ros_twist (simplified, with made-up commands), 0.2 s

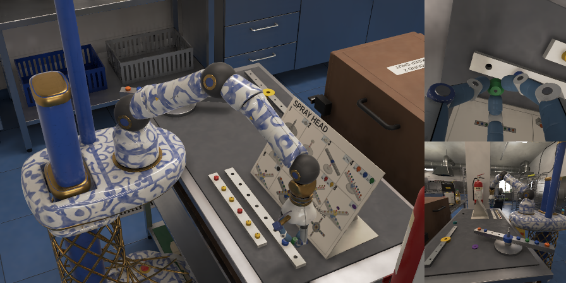R 344 -501 84, 0 0 -100, 19 98 0, 17, tips 0 -16 147, 15 8 146, -14 8 146. Base. Camera -294 -1322 1206, 34 72 -61, 90 -43 0

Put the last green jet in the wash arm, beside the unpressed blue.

twist: {linear: {x: 0.023, y: 0.216, z: 0.041}, angular: {x: 0.01, y: 0.00, z: 0.08}}
gripper: {position: 0.002}
thumb: {thumb_x: 0.000, thumb_y: 0.000, thumb_z: 0.000}
index: {index_x: 0.000, index_y: 0.000, index_z: 0.000}
middle: {middle_x: 0.000, middle_y: 0.000, middle_z: 0.000}
cmd_vel: {linear: {x: 0.000, y: 0.000}, angular: {z: 0.00}}
